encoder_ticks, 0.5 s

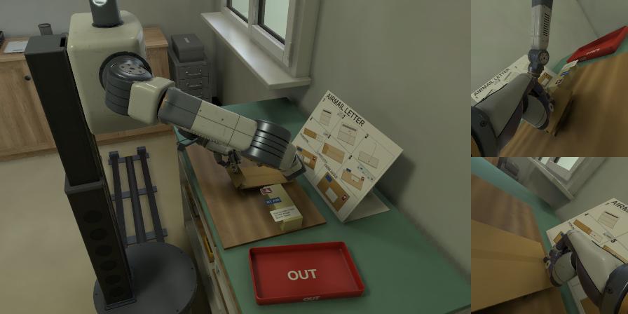R joints 74 35 -123 76 38 15 39, 584 -98 31, 17 30 -94, 47 81 35, 0, tips 21 44 80, 18 45 124, 6 44 75, -10 40 66, -22 39 60. L joints 17 26 -74 113 -24 -37 52, 380 -99 80, 37 -38 -85, -58 62 -53, 0, tips 21 -44 80, 17 -47 124, 7 -44 74, -10 -40 66, -23 -38 59. Torso joints 791. Base. Camera 58 -1005 854, 27 76 -60, 95 -32 2
2889,2443,647,2913,2486,2218,2487,0,21,44,80,18,45,124,6,44,75,-10,40,66,-22,39,60,2245,2346,1212,3338,1772,1633,2642,0,21,-44,80,17,-47,124,7,-44,74,-10,-40,66,-23,-38,59,791,0,0,2048

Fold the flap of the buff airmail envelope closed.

2897,2444,640,2919,2485,2214,2494,0,21,44,80,19,38,121,6,44,75,-10,40,66,-22,39,60,2311,2343,1176,3255,1857,1686,2630,0,21,-44,80,17,-48,125,7,-44,74,-10,-40,66,-23,-38,59,792,0,0,2048
